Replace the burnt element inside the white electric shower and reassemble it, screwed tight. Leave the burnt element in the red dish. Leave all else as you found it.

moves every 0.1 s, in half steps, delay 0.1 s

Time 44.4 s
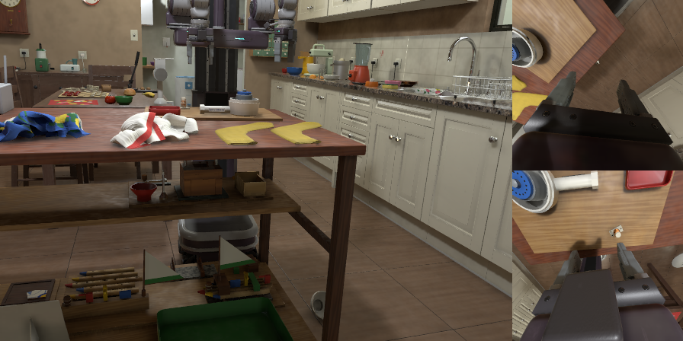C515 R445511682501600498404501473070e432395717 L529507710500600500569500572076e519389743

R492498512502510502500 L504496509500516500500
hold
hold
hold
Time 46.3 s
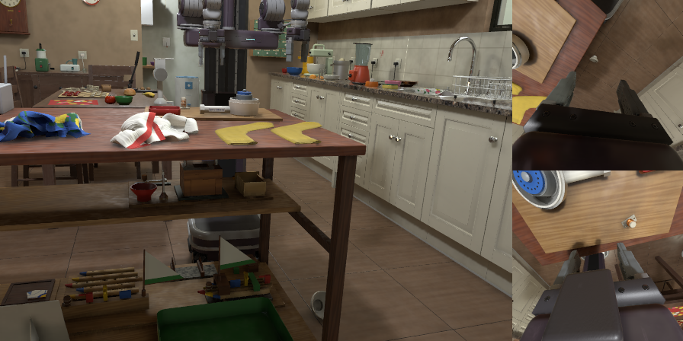C515 R458512688500600500402500480070e444394721 L544507716500600500576500565076e532388748

B495561500
B494565500
B494569500
B494571500
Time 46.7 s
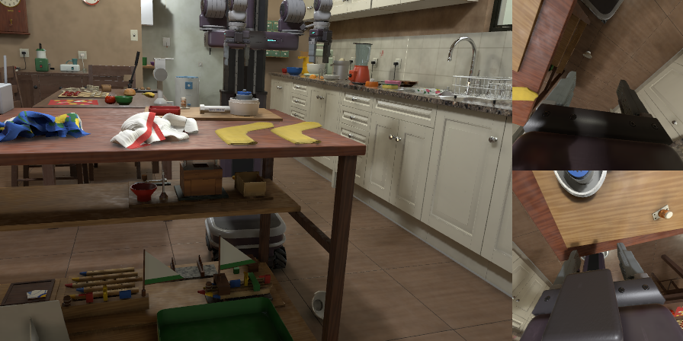C515 R483512696500600500402500480070e468394728 L569507724500600500576500565076e556388755

B494571500
B493570500
B494568500
B494563500
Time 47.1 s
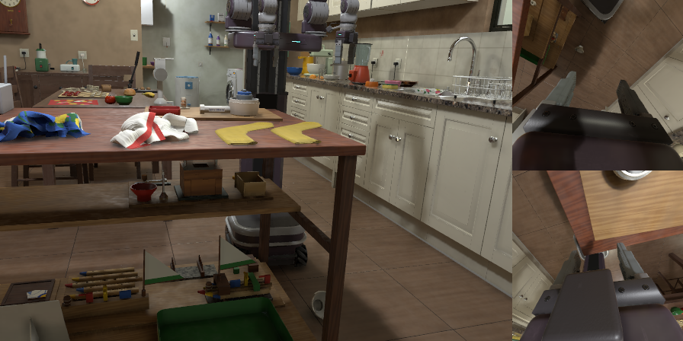C515 R512512704500600500402500480070e497394737 L598507732499600500576500565076e584388764

B495557500
B495551500
B496544500
B497535500
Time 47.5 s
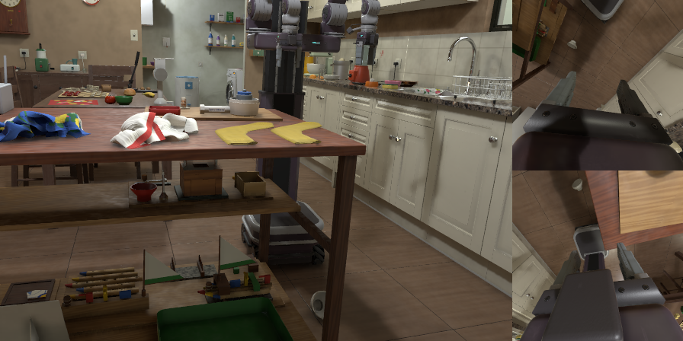C515 R535511711499600500402499480070e520394744 L621507739499600500576501565076e608388771

B498526500
B499516500
B500508500
B504508500
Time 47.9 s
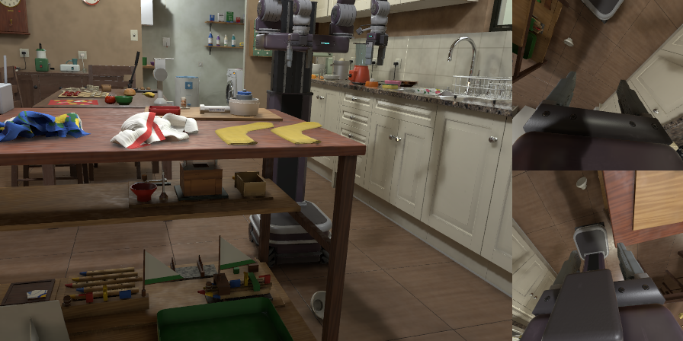C515 R545511714499600500402499480070e531394747 L631507742499600500576501565076e619388775

B513516500
B522528500
B530539500
B535545500
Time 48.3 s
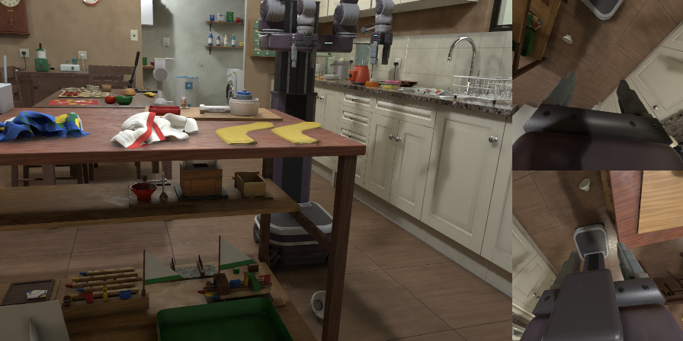C515 R551511710501600500402500480070e539394744 L637506738500600500576500565076e627388771

B537548500
B535546500
B531541500
B525532500
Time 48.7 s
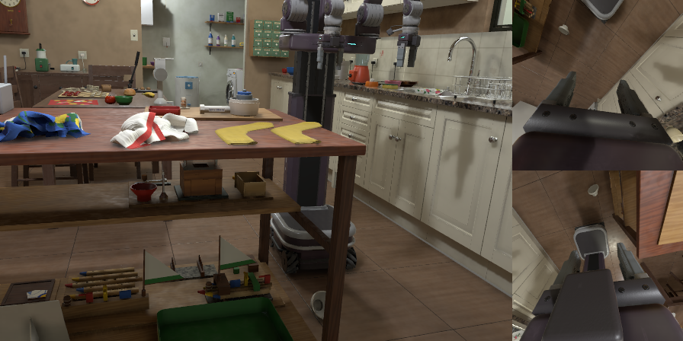C515 R576512698499600500402499480070e561394733 L662507726499600500576500565076e649388761

B517522500
hold
hold
hold
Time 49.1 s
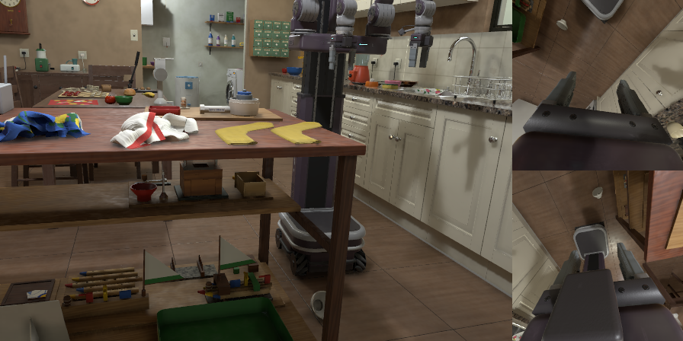C515 R585512694499600500402499479070e572394728 L671507722499600500576501565076e660388756

hold
hold
L508502498500500500500
hold
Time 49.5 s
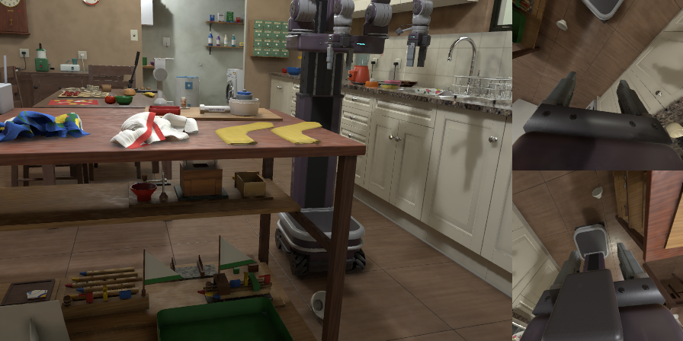C515 R583512695500600500402500480070e572394728 L669506723500600500576500565076e659388755

L498498502
hold
hold
hold
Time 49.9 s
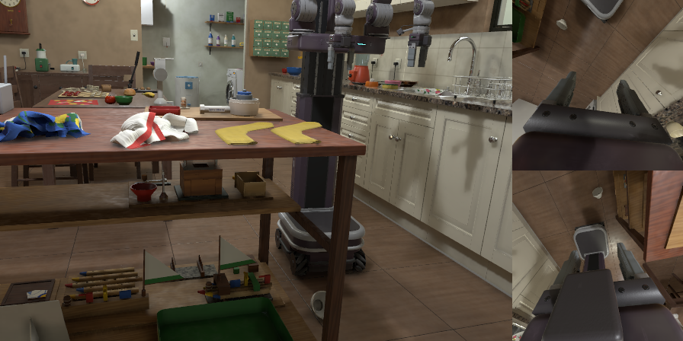C515 R584512695500600500402500480070e572394728 L670507723500600500576500565076e659388755

B504500500
B514501500
B528503500
B540504500
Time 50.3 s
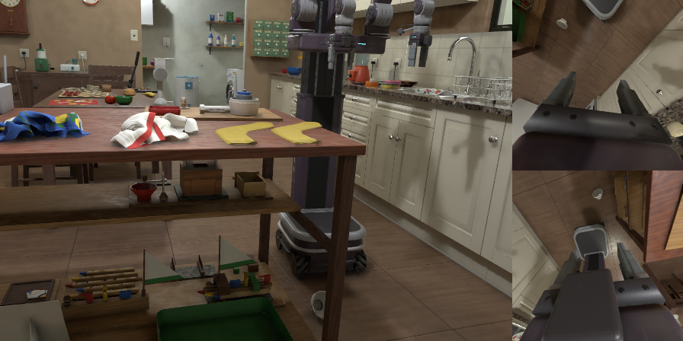C515 R584511692500600499402500480070e572394726 L670506720500600499576500565076e660388753

B549504500
B552504500
B551504500
B543504500
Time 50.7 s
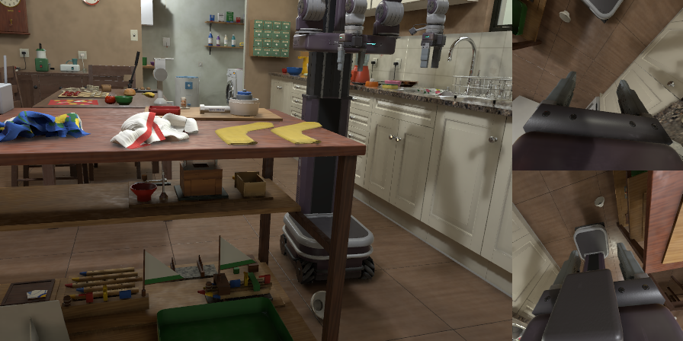C515 R591512671500600500402500480070e578394708 L677507699500600500576500565076e665388735

B531503500
B516501500
hold
hold
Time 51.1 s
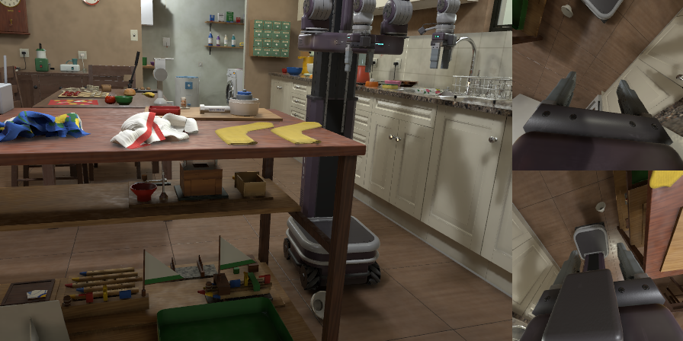C515 R594512660500600500402500480070e582394695 L680507688500600500576500565076e669388722

hold
hold
hold
hold
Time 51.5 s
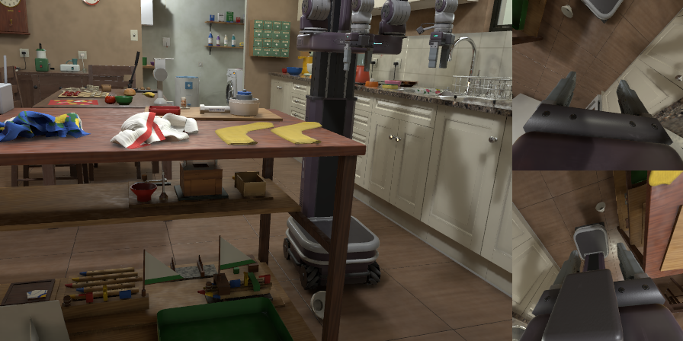C515 R593511662500600500402500479070e582394695 L679507690500600500576500565076e669388722

hold
hold
hold
hold
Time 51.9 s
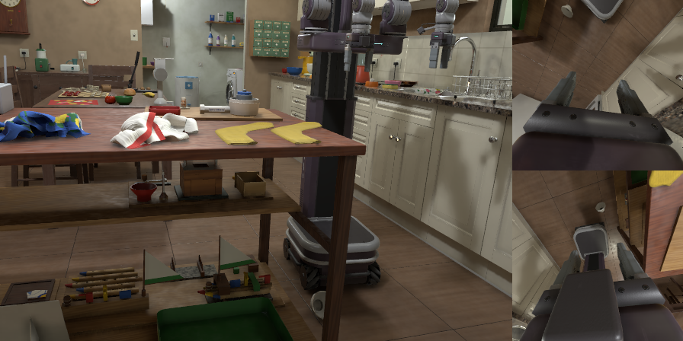C515 R594511661500600500402500480070e582394695 L680507689500600500576500565076e669388722

hold
R500504500 L500502500
R498508502e500510500 L498508502e500510500
R498514502e500518500 L498516502e500518500
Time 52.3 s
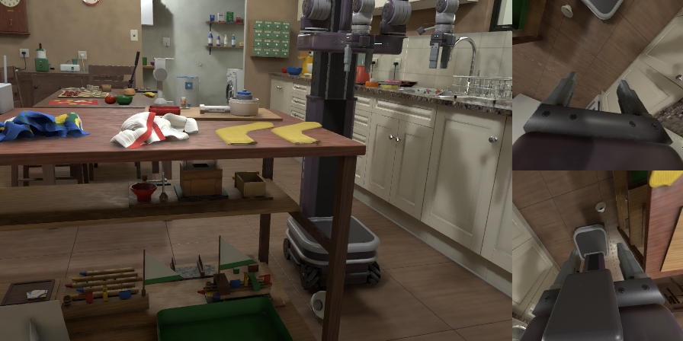C515 R594512661500600500402500480070e582394695 L680507689500600500576500565076e669388722

R498522502e500524502 L498522502e500526500
R498528502e500532500 L498528502e500530500
R498536502e500538500 L500534502e500538500
R500540502e500542500 L500540502e500542500
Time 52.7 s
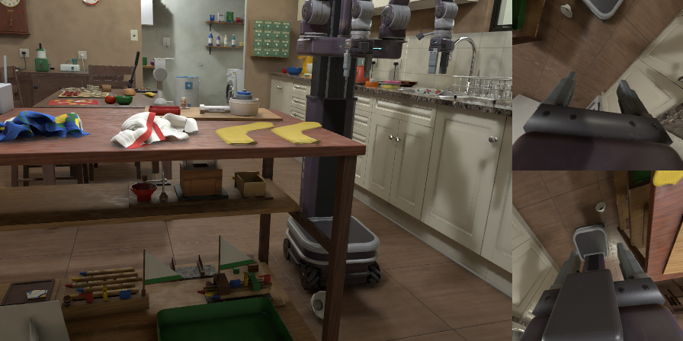C515 R593518661500600500402500480070e582399695 L680513689500600500576500565076e669393722

R500546502e502548498 L498546502e502548498
R500552502e503552493 L498552502e501552494
R498552502e503550493 L498552502e503550493
R498544500e500544498 L500544500e501546496
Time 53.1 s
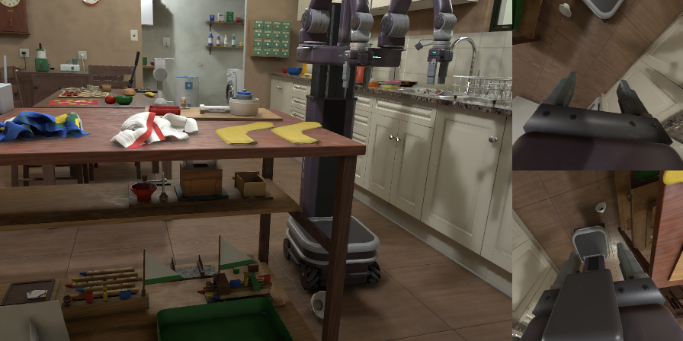C515 R594528661500600500402500480070e582409694 L680523689500600500576500565076e669403721

R498540500e498542500 L498540502e500542500
R498538502e500542502 L498538502e500542500
R498540502e500542500 L498540502e500542500
R500542502e500544500 L498542502e500544498
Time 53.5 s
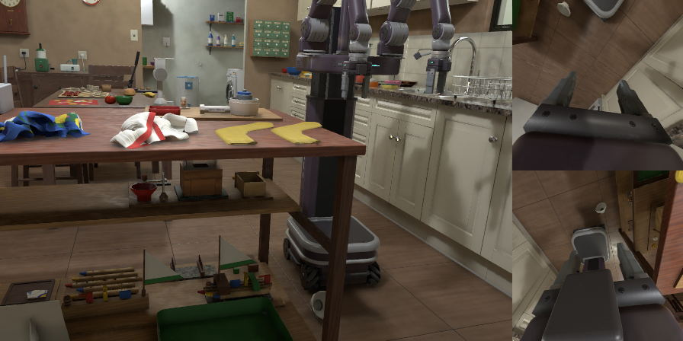C515 R593537661500600500402500480070e582418694 L680532689500600500576500565076e670412721

R500544502e500546500 L500544502e500546498
R500542500e500544500 L500544502e500546500
R498540500e500544500 L498542502e500544500
R498542502e500544498 L498542502e500544500
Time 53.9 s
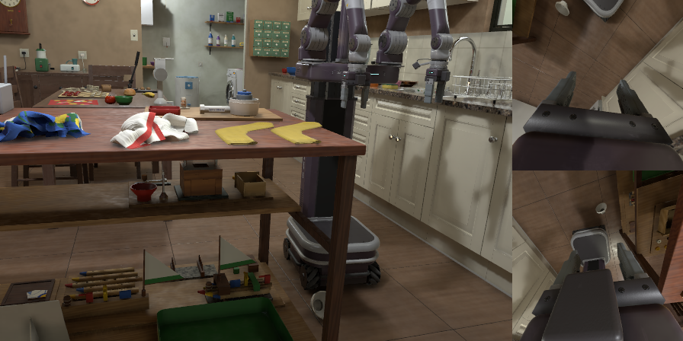C515 R594547661500600500402500480070e582428694 L680542689500600500576500565076e670422721

R498542502e500544500 L498542502e500544500
R500544502e502546498 L500542500e500546498
R500542502e500544500 L500542500e500544498
R500540502e500542500 L498540502e500542500
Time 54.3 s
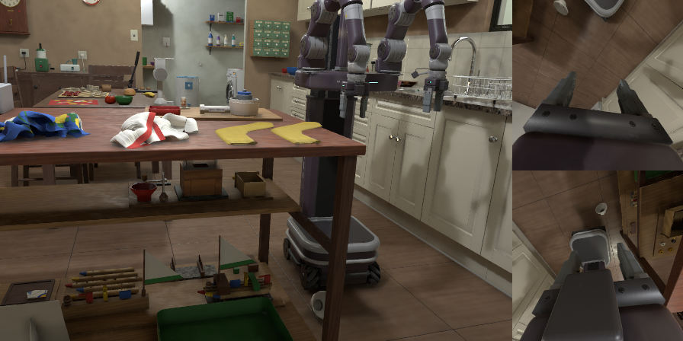C515 R594556661500600500402500480070e582437694 L680551689500600500576500565076e670431721

R498538502e500542500 L498540502e500542500
R498538502e500542500 L498538502e500542500
R498540500e500542500 L500538502e500542500
R500540500e500542500 L500538502e500542500
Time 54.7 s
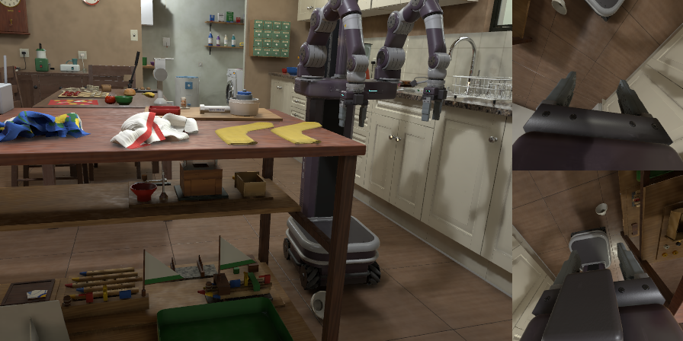C515 R594565661500600500402500480070e582445694 L680560689500600500576500565076e670440721

R500542502e502544498 L500542502e502544498
R498542502e500544498 L498542502e500544498
R498540502e500542500 L498540500e500542500
R500538500e500540500 L498538500e500542500
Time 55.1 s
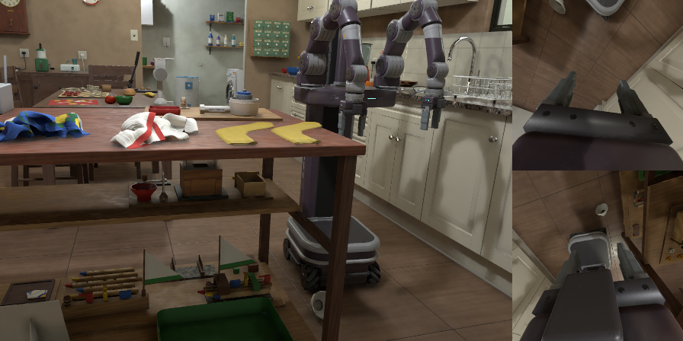C515 R593574661500600500402500480070e582455694 L680569689500600500576500565076e670449721

R500540500e500542500 L498540502e500542498
R498540502e500542500 L500540502e500542500
R498540502e500542500 L500542502e500544500
R500540502e500542500 L500540502e500544500
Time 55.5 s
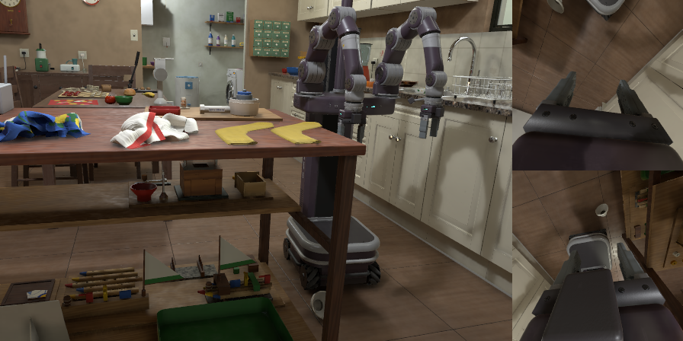C515 R593582661500600500402500480070e582463694 L680577689500600500576500565076e670457721

R500542502e500544500 L498540500e500542498
R498540500e500544500 L498540500e500542498
R498540500e500542500 L498540502e500542500
R500540502e500542500 L500540502e500542500
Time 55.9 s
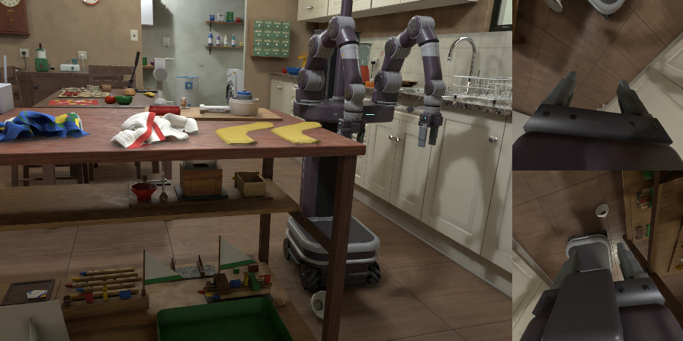C515 R593591661500600500402500480070e582472694 L679586689500600500576500565076e670466721

R500540502e500542500 L500540502e500542500
R500540500e500542498 L500542502e500544500
R498542500e500544498 L498542502e500544500
R498540502e500542500 L498540500e500542500
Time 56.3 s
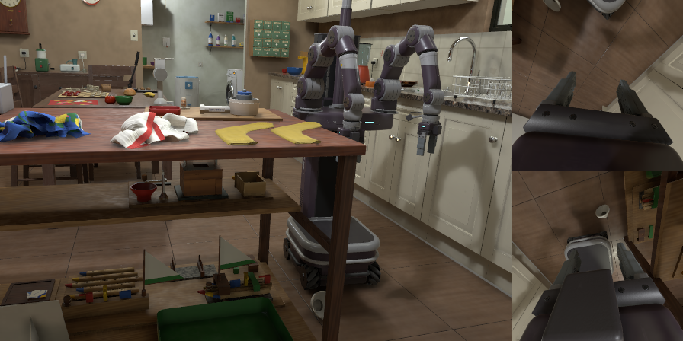C515 R594600661500600500402500480070e582481694 L680595689500600500576500565076e670475721

R498538502e500542500 L498538500e500540500
R500536502e500540502 L500534500e500538502
R500532502e499536504 L500530502e499536504
R500524500e499530504 L500524502e499530506
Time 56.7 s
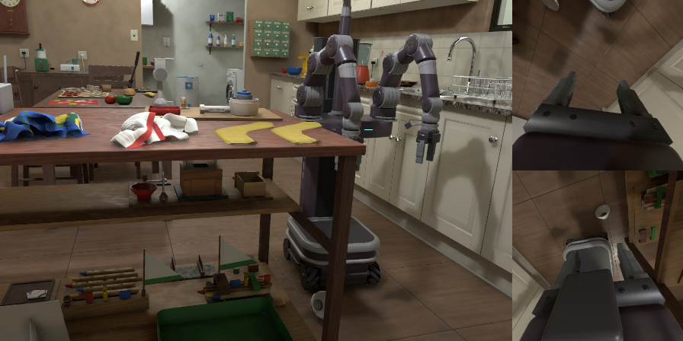C515 R594608661500600500402500480070e582489694 L680603689500600500576500565076e669483721

R498516500e498520502 L498516502e498522502
R498510502 L498510500e500512500
hold
hold
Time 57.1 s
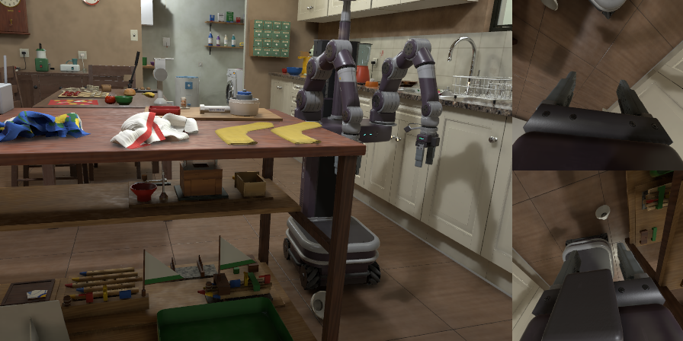C515 R593611661500600500402500480070e581494695 L679606689500600500576500565076e669488722

hold
R500502500 L500502502
R500508500e502510498 L500508502e502510498
R500518500e500520498 L500518502e500520500
R498528502e500530500 L500526500e500530500
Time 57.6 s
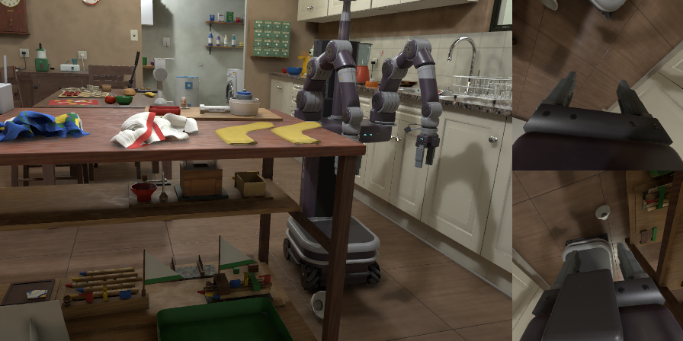C515 R594612661500600500402500480070e582495695 L680607689500600500576500565076e669489722

R498534502e500536500 L500534500e500536500
R498542502e502542498 L498542500e501542496
R500550500e503548493 L498550502e502546491
R500546500e501546496 L500546502e501544496
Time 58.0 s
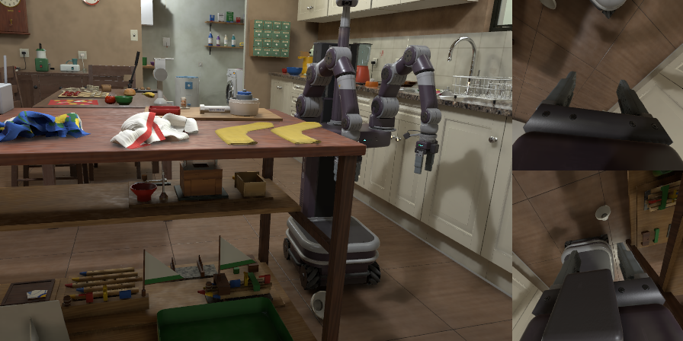C515 R593618661500600500402500480070e582502695 L680613689500600500576500565076e669496721

R500542500e502542498 L500542502e502544498
R500536502e500538500 L498536502e500540500
R500538502e500538500 L498536500e500540498
R498536500e500540500 L500536500e500540500
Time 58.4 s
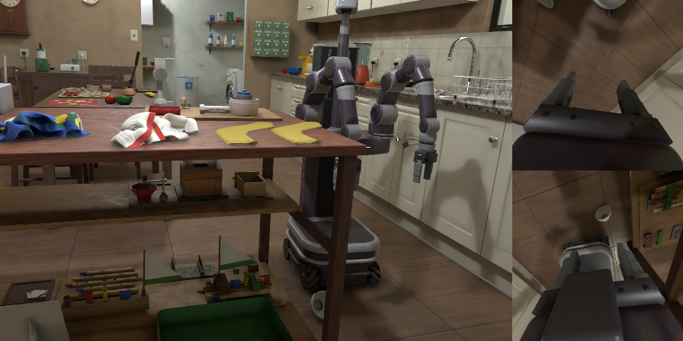C515 R594629661500600500402500480070e582511694 L680624689500600500576500565076e670505721

R498540500e500542500 L500540500e500542498
R500538500e500540500 L500540502e500542500
R500538502e500540500 L498538502e500540500
R500536502e500538500 L498536502e500538500
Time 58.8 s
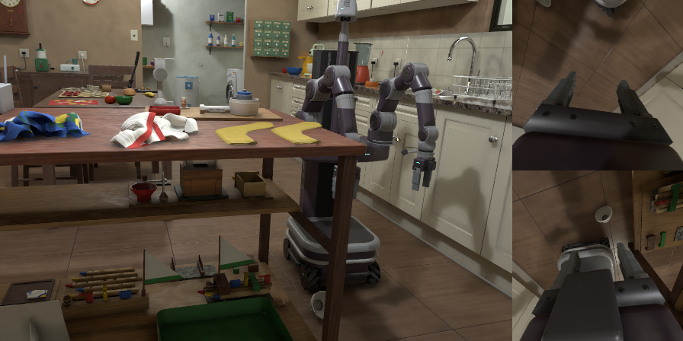C515 R593638661500600500402500480070e582520694 L680633689500600500576500565076e670514721

R500538500e500540500 L500536500e500538498
R500538500e500540500 L500538500e500540500
R498538502e500540500 L500540500e500542500
R498538502e500540500 L498538502e500540500
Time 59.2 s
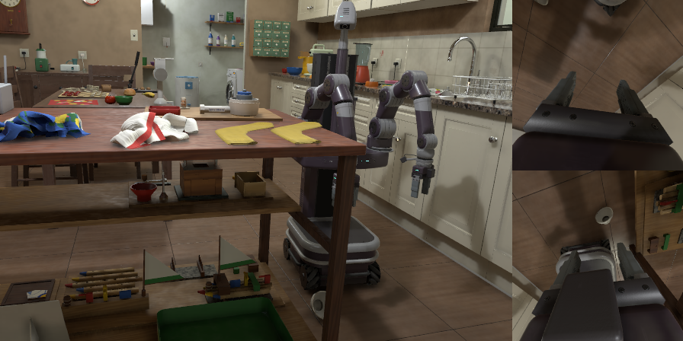C515 R594645661500600500402500480070e582528694 L680640689500600500576500565076e670522721

R500538500e500540500 L498536502e500538500
R500536500e500540500 L500536500e500540500
R498540502e500542498 L500540500e500542498
R498540502e500540498 L500540502e500542498
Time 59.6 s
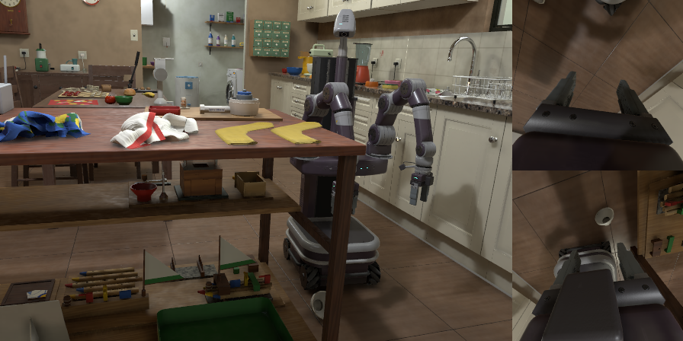C515 R594654661500600500402500480070e582536694 L680649689500600500576500565076e670530721

R500538500e500538500 L498538502e500538500
R500536500e500540500 L500538500e500540500
R500538500e500540500 L500538500e500540500
R500538502e500540500 L500538500e500540500
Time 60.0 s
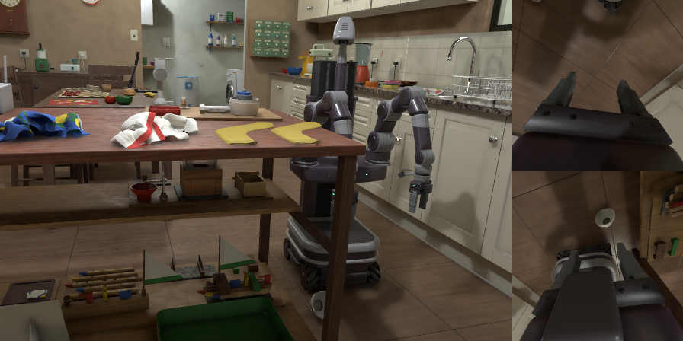C515 R593662661500600500402500480070e582544694 L680657689500600500576500565076e670538721

R500538500e500540500 L500538500e500540500
R500538500e500540500 L500538502e500540500
R498538500e500540498 L498538502e500540500
R498536502e500538500 L498536500e500538500
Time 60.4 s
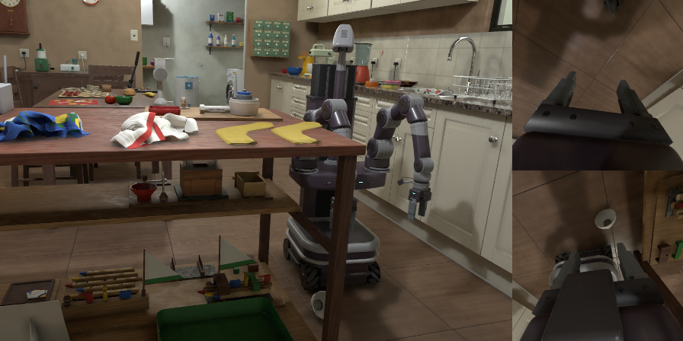C515 R594670661500600500402500480070e582553694 L680665689500600500576500565076e670547721

R500536502e500538500 L500536500e500538500
R500532500e500536502 L500530500e498534502
R500524500e497530505 L500524500e497530507
R500514500e497520505 L500514500e497520507
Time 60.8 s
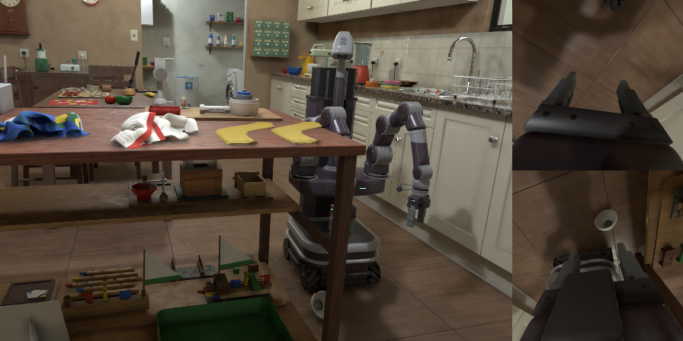C515 R593679661500600500402500480070e582561694 L680674689500600500576500565076e669555721

hold
hold
L498500502
hold
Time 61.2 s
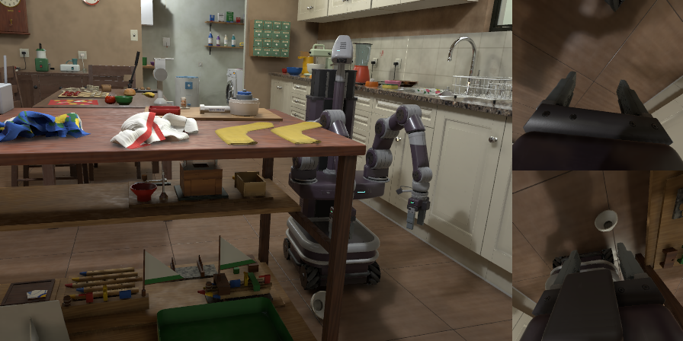C515 R594680661500600500402500480070e582563695 L680675689500600500576500565076e669557722

hold
R504532501505496503464
R508566500511490504500
R512594500517486505500
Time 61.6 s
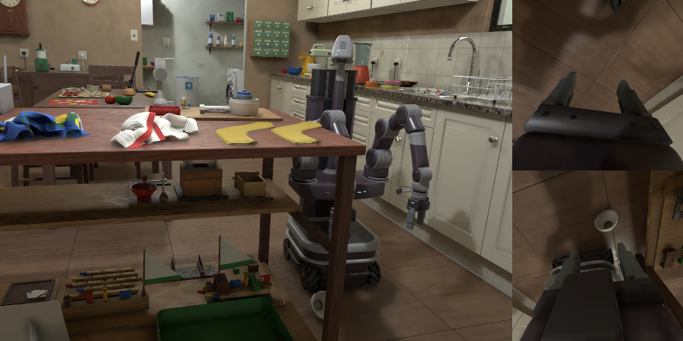C515 R594683661499600501402499479059e583565693 L679675689500600500576500565076e669557722

R514604499518484507500
R516610501518484507500
R516610501520484506500
R515610501522482508500
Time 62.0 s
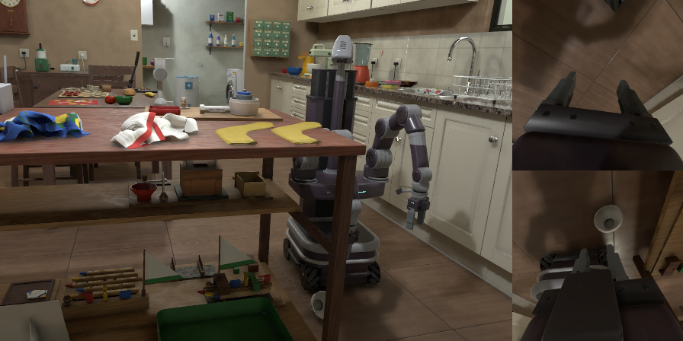C515 R597704661494599514405498468034e589585682 L679675689500600500576500565076e669557722

R513612503522480508500
R509610506518482507500
R502610512515486505500
R496600519511490504500
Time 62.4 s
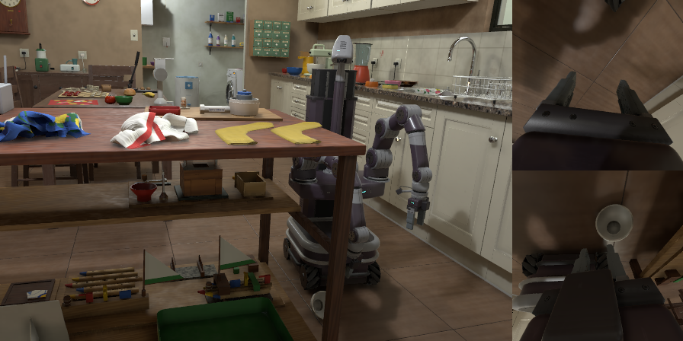C515 R600727662485595528410499456034e595612676 L679675689500600500576500565076e669557722

R491588524505494503500
R488568523502496502500
R489546517502496500500
R493522507
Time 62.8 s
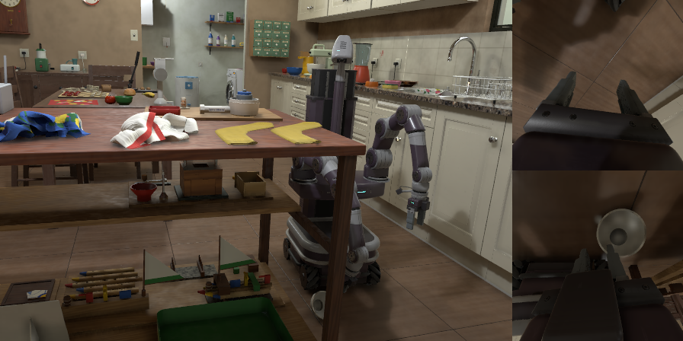C515 R598744666481592533413500451034e595632677 L679676689500600500576500565076e669557722

R498508502
hold
hold
hold
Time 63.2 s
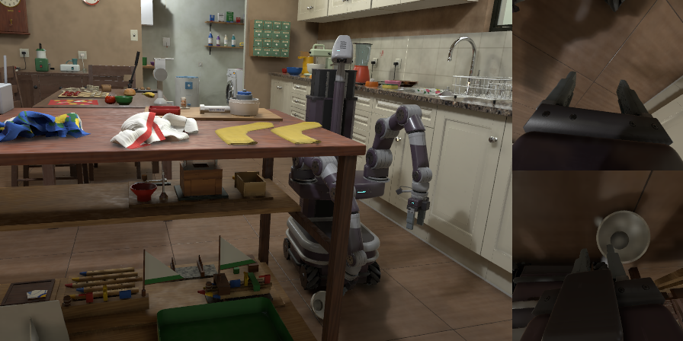C515 R597749667481592534413500450034e595635677 L680676689500600500576500565076e669557722

hold
R500498500
R500498498
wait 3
R497510505
R496522509
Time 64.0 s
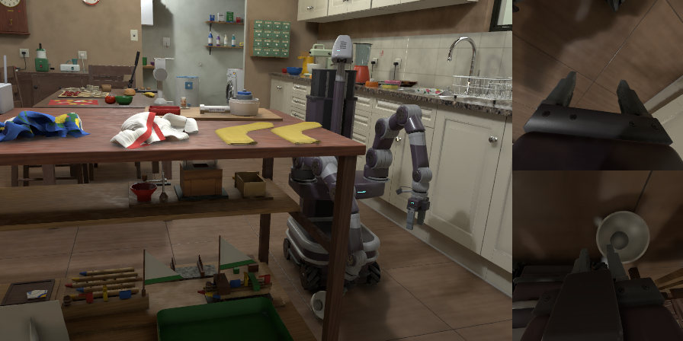C515 R597749667481592534413500450034e595635677 L679676689500600500576500565076e669557722

R495530513
R494528511
R492528512
R492528512
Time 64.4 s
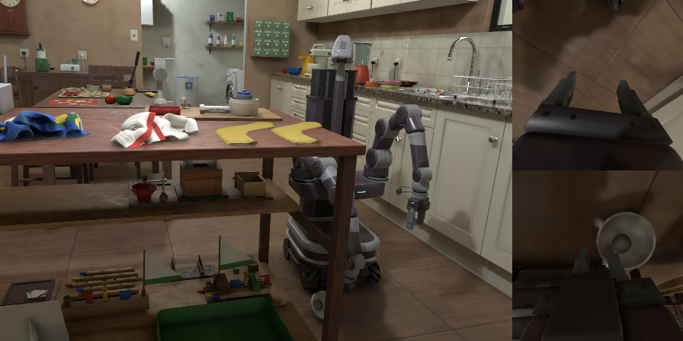C515 R596754669481592534413500450034e594640678 L679676689500600500576500565076e669557722

R494526509
R495522507
R497512505
hold
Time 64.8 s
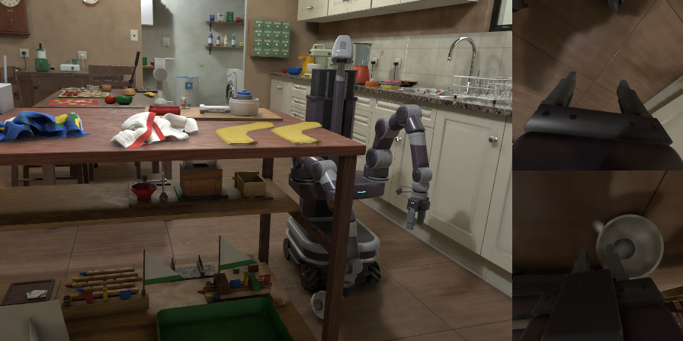C515 R595760671481592534413500450034e593645680 L679676689500600500576500565076e669557722

hold
hold
R500498500500500500466
hold
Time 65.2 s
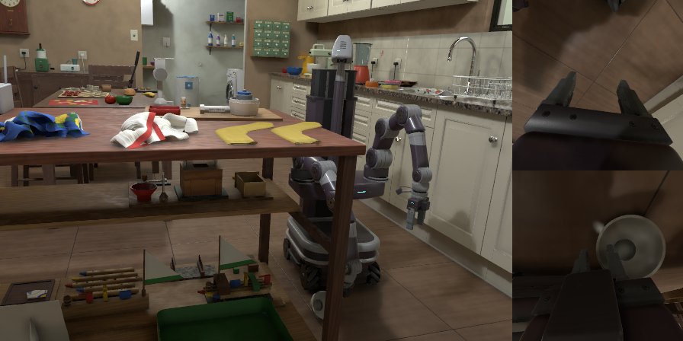C515 R595761671481592534413500450034e593646680 L679676689500600500576500565076e669557722

hold
hold
hold
hold
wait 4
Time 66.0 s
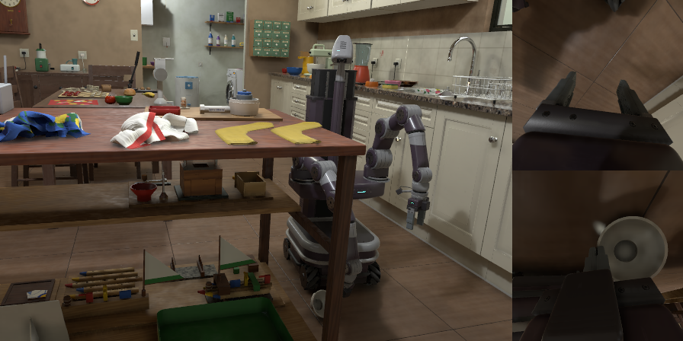C515 R595761671481592534413500450003e593646680 L679676689500600500576500565076e669557722

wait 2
R501486496 L518510478489496496500
R502472489500502502500 L537522453476492493500
R501460485500504502500 L548526445469490490500
R501454485500504502500 L550522447469490488500
